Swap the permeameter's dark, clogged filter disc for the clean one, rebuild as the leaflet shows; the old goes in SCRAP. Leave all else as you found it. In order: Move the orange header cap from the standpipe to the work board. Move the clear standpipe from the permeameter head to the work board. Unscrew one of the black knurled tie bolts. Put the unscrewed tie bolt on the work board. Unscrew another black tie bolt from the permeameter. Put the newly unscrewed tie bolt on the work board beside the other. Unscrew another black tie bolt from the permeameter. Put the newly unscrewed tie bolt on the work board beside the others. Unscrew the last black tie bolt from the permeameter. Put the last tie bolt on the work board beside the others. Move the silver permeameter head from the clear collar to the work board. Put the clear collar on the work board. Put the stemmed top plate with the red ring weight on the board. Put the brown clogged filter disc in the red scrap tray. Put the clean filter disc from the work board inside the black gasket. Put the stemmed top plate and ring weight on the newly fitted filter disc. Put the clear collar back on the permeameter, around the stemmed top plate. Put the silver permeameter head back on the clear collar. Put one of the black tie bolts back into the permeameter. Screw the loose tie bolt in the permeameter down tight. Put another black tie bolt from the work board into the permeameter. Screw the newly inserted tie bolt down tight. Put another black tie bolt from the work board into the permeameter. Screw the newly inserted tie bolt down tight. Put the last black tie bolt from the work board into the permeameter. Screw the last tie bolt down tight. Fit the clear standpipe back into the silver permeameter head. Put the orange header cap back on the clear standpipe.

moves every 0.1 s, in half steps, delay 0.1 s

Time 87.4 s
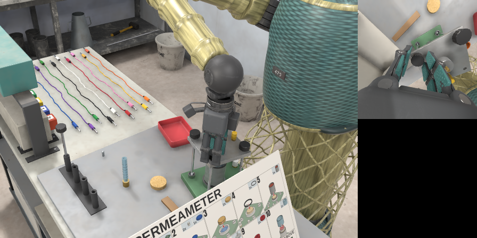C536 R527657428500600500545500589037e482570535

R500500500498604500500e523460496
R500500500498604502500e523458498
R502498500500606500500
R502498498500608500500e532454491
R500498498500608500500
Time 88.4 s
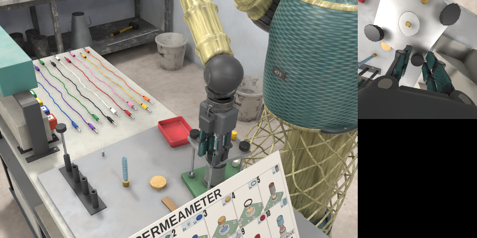C536 R527657428500600500561500421037e499544531

R500498500500418500500e464540510
R500500500500394500500e454554510
R500500500502390500500
R500500500502388500500e458554509
R500500500500388500500
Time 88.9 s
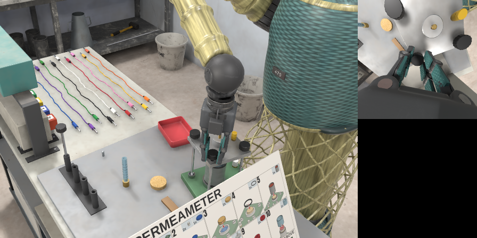C536 R527657428499600500599501486026e493552533

R500500500500392498500e468550507
R500498500502394500500e471550505
R500498500502394500500
R500498500502396498500e477542504
R500498500502396498500e477546504
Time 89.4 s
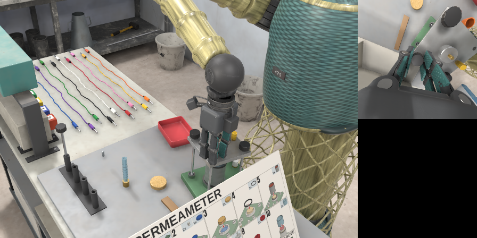C536 R527657428499600500563500578026e484565535

R500498500502396498500e479542502
R500498500502396500500e484538501
R500498500502396500500
R500496500502394500500e488532500
R500498500502394500500e486536500
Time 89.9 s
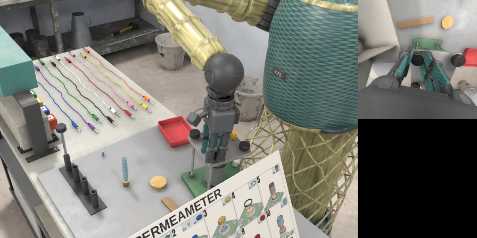C536 R527656428500600500470500595026e479575536

R500500500502396500500e488534500
R500500500502396500500e490532500
R500500500500396500500
R500500500502396500500e492528499
R502498500502424500500
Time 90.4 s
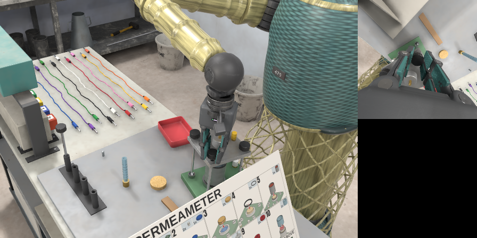C536 R527656428500600500403500526026e476584536

R500500500500466500500
R500500500
hold
hold
R502490500
R502476500
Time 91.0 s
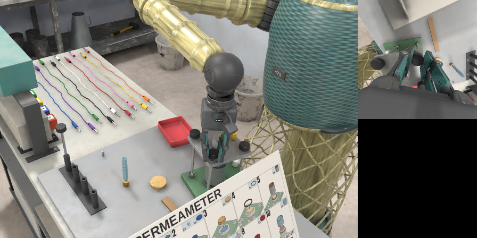C536 R527656428500600500400500501026e475587536

R500454500500516500500e506476503
R500430500500540500500e511458504
R502412500500560500500e517442507
R502400500500570500500e521434510
R502396500500572500500e527426511
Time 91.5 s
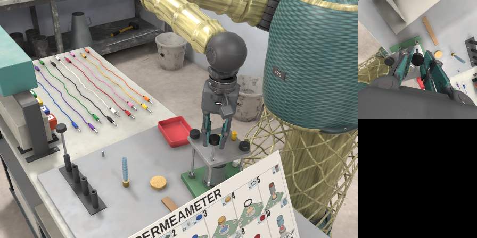C536 R527642428500600500404500528026e478577538

R500394498500572500500e531422511
R496398501500574500500e530426515
R487404502500574500500e529432519
R464422508500574500500e522444528
R435442513500574502500e510458536
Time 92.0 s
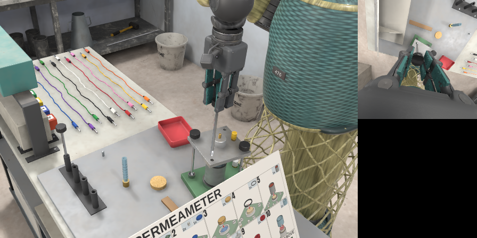C536 R526614428500600500445500583026e485557541

R412466517498574502500e501472541
R402488517498572500500e495484542
R399502519500572500500e494492537
R399510519500574502500e494494534
R399518519500574502500e493498529
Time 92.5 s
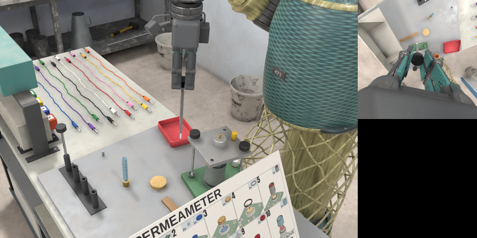C536 R502606433501600500512500599026e486551552

R399522519500572502500e492500525
R399526519500572502500e492502521
R401526519500574502500e493504517
R403526520500574502500e494506513
R404528518500572502500
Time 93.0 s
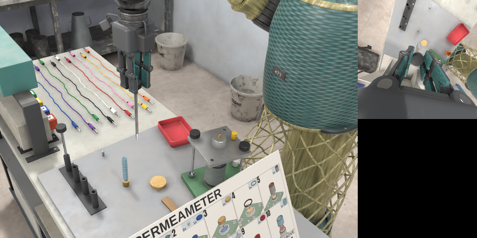C536 R474612438500600500574500567026e483551558

R402530517500572500500
R402530517500574502500e492512501
R406536518500574502500e490516498
R407544518500572502500e491520494
R416554516500572502500e490524490
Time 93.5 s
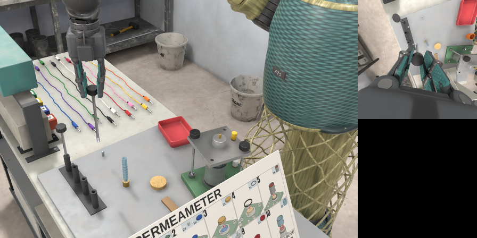C536 R447621444501600501600499503026e481554559

R427566512500574502500e490526488
R448572509500570502500e490524488
R473572505500562502500
R490560500500542502500
R500544498500518502500
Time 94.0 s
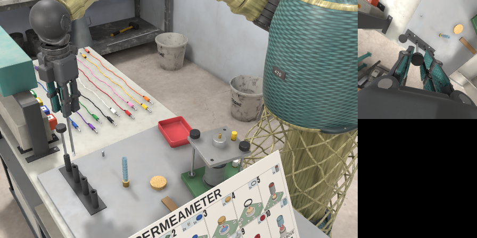C536 R430639447500600501580500440026e478561556

R502524498
hold
R502500500
hold
hold
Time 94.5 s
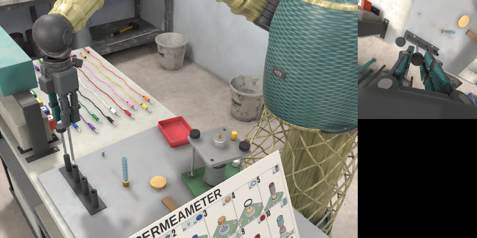C536 R430645447499600500575501434026e478562555

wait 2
R500500500
R502504498
R505506497
R503508496
R502510498
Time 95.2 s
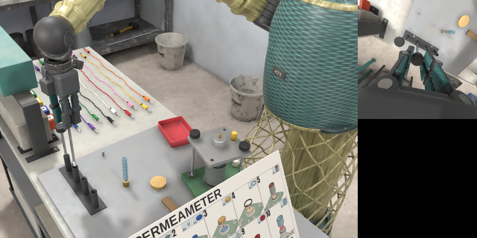C536 R430647447499600500575501434026e478563555

R500510500
R500508500
hold
R502500500
hold
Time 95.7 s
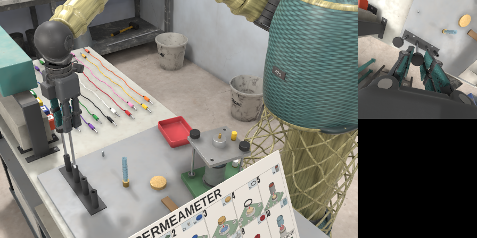C536 R430649447499600500575501434026e478564554

hold
R498518500e491518503
R498538500e490524500
R498546502
R498540500
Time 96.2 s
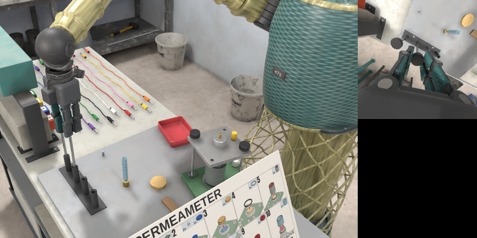C536 R430654447500600501575501434026e476566554

R500528500498500500500
R500520500
R500518500500500500500
R502516498
R502508498
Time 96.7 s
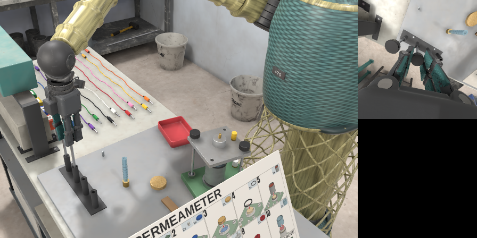C536 R430662447500600500575500434026e475569554

R500502500500500500511
hold
hold
hold
hold
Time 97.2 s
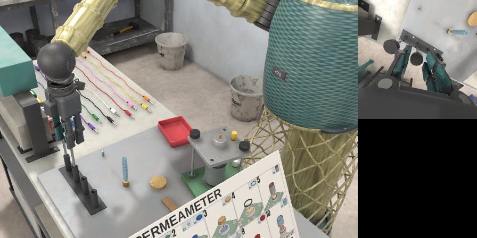C536 R429662447500600500575500434037e475570553

hold
R502474500
R504446501500504500508e507478507
R516420501500524500500e514460511
R532410502500544500500e527440511
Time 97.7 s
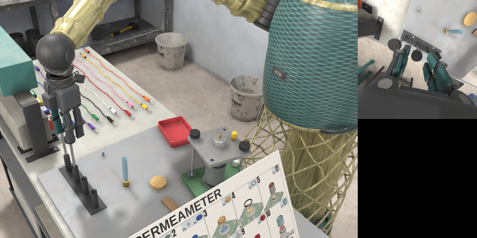C536 R430655447500600500573500432046e476567554

R557416502500552500500e534428514
R581430504500554500500e538426517
R595446504500556500500e542426517
R603460504500556500500e544430514
R607472504500554498500e547432508
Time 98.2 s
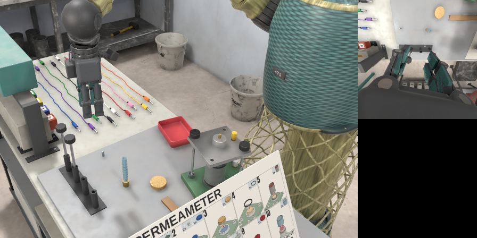C536 R450635448499600500530500405045e485548558

R609480505500554498500e550434505
R611486505500556498500e553436499
R611492505500556498500e558438496
R611496505500554498500e563440491
R611502505500554500500e568442485
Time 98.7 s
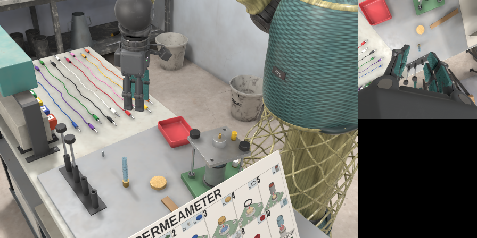C536 R479631449500600500478500402045e500530559

R611508505500556500500e570444482
R609518505500554498500e572450474
R603534504500554498500e571458466
R591550504500556498500e568466457
R567560501498556500500e560478449
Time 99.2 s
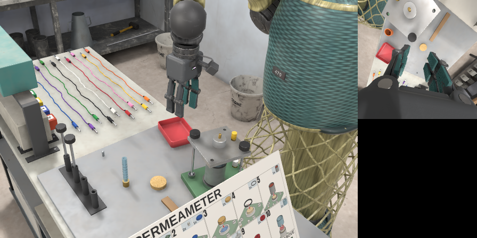C536 R509637450499600500432500427045e520515553

R540564501498552500500
R518556501500542498500
R504540501500530498500
R500520500
R500504502500504500500
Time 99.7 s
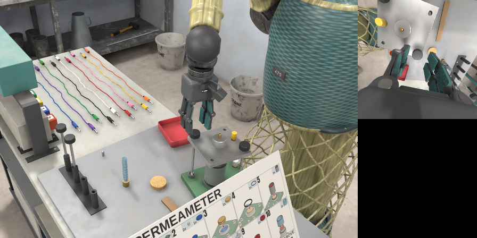C536 R516651451500600500409500458045e532512540

hold
hold
hold
R500514498500498500492
R500526500
R500530500500500500500e490512486
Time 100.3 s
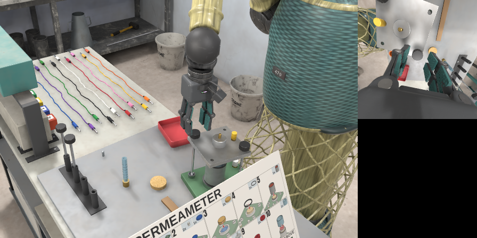C536 R516652451500600500409500459042e532513538

R500526500e492510488
R500518500e495508491
R500510500500492500483
R500506500500450500500
R500502500500406500500e429530534
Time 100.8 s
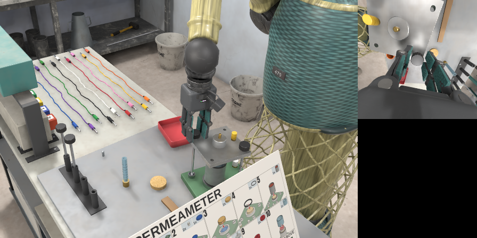C536 R516658451500600500410500456027e530516536

R500502500500386500500e409542543
R500502502500380500500
R500502500500380498500e412556540
R500502500502382498500e414562538
R500502500502382498500
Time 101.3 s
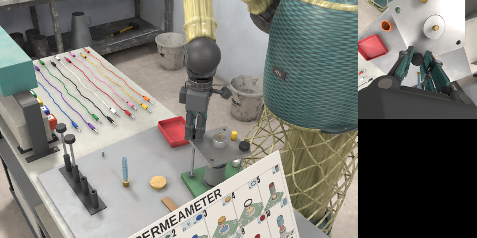C536 R516658451499600500489500401026e509526546

R500502500502382498500e428564530
R500502500502384498500
R500502502502386498500e441562522
R500502502502388500500
R500502502502390500500e455556516
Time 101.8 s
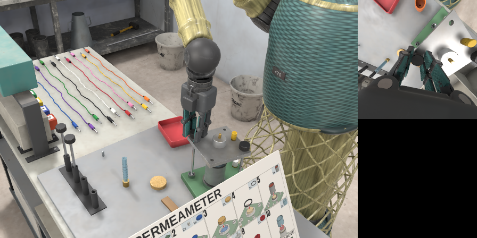C536 R516658451500600500584500445026e492542553

R500502502502392500500
R500502502502392500500e463552512
R500502502502392500500
R498502502502392500500e470550509
R500502502502392500500
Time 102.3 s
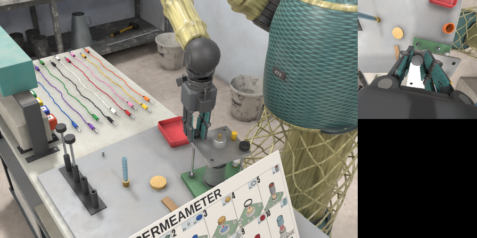C536 R516658451500600500590500543026e481555557

R498502502502392500500e475546506
R498502502502394500500
R498502502502396500500e479542502
R500502502502396500500
R500502502502396500500e484540501
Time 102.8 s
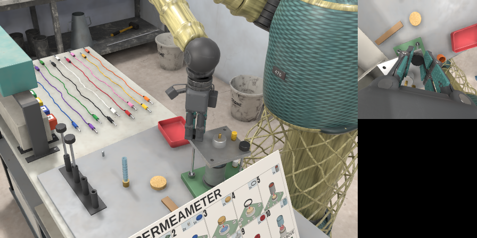C536 R516658451500600499511501599026e475567559

R500502502504396501500
R498502502504398501500e488534500
R500502502502398500500e488536500
R500502502502398500500e488534500
R500502502502396502500
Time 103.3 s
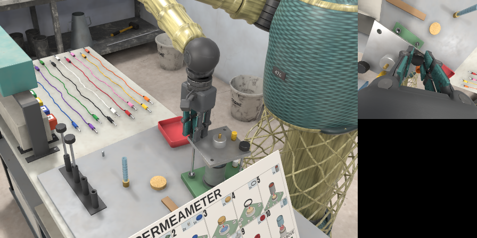C536 R516658451500600499424501565026e471577560

R500502502502402502500e492526499
R500502502502436502500
R500502502502476500500
hold
hold
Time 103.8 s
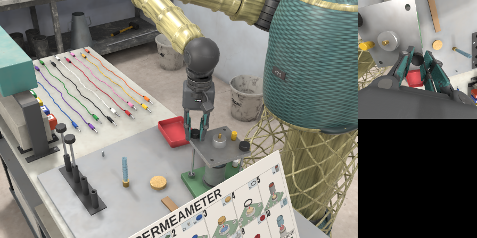C536 R516658451501600499400501503026e469582560

R500502502502544500510e505488497
R498502502502586500500e507480497
R500500500500602502500
R502498498500602502500e513464496
R502498498500602500500e511472498
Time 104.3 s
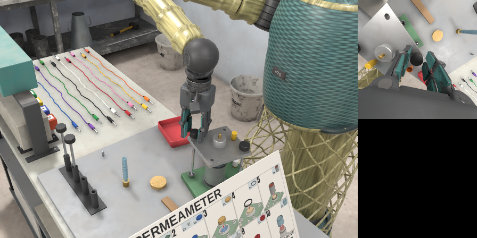C536 R516658451500600500415500552036e471578560

R500500500498602500500e511474498
R500500500498602500500
R500500500500602500500e515464496
R500498500500602500500e515466496
R500500500500604500500e517464497
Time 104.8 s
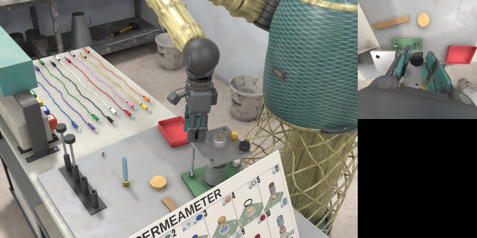C536 R516658451500600500495500600036e474569559

R500500500500606500500e519462495
R502498498498606500500e521460494
R502498500500606502500e523458494
R500498500500606500500
R500500500498606500500e528456493
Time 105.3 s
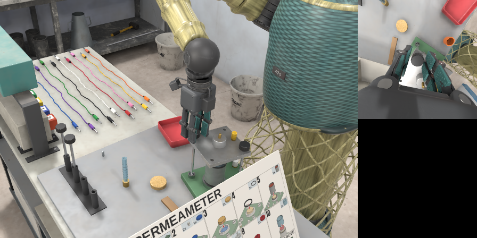C536 R516658451500600500582500558036e480558558

R500500500500608500500
R502500500500608500500e535452486
R500498498500606502500
R500498500500608500500e541450485
R500498500498610500500e543450485
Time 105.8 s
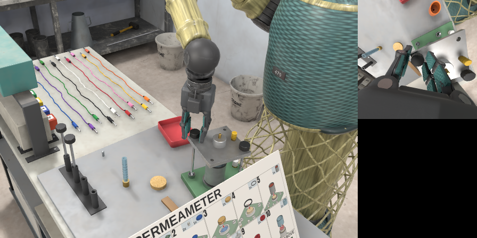C536 R516658451500600500592500461036e489545554

R502500500498614502500e552446481
R502500500500616500500
R502498498500616500500e566444471
R500498498500618500500
R500500500498618500500e575446466
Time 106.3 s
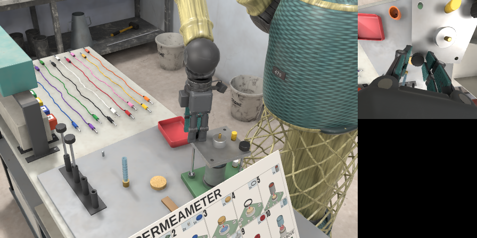C536 R516658451500600500508500400036e504530548

R500500500500616502500e577452465
R500498500500616500500
R500498500500606500485e579462463
R500498500500528502500
R500500500500436500500e449522526
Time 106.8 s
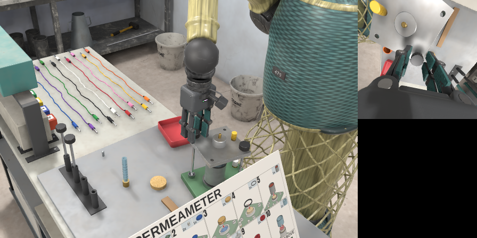C536 R516658451500600500415501447032e526517538

R500500500500390498500e411544543
R500500500500380498500e407552545
R500500500500378500494
R500500500500378500500e416560538
R500500500502380498500
